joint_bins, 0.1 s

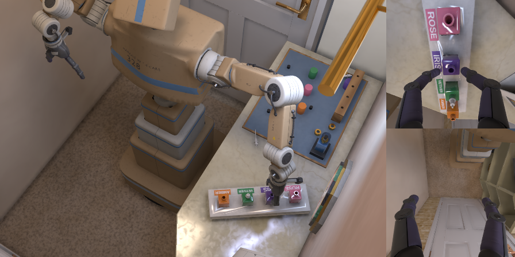R joints 158 28 -112 111 -84 59 75, 282 -226 1210, 0 0 -100, 0 100 0, 126, tips 0 -74 146, 0 74 147. L joints -14 128 -37 101 -30 27 -37, 231 614 938, 0 -1 -100, 83 56 0, 41, tips 0 29 146, 0 -29 147. Torso joints 507. Base. Camera 880 699 2571, -40 -26 -88, -51 86 -2

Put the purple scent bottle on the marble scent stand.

128 128 128 128 128 128 128 255 128 128 128 128 128 128 140 131 115 137 133 129 115 104 128 128 128 128 129 128 128 128 128 128
